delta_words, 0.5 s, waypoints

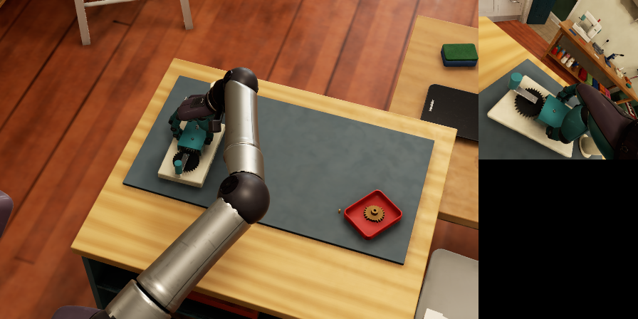R -110 1499 1205, 0 100 0, -96 0 29, 54, tips 16 13 124, 23 81 125, 7 81 125, -11 42 56, -22 42 51. Base. Camera 1555, 0 80 60, 100 0 0

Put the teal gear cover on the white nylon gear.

R down 3 open 10t500494500i500506500m500506500r500500500l501499500 B500500500
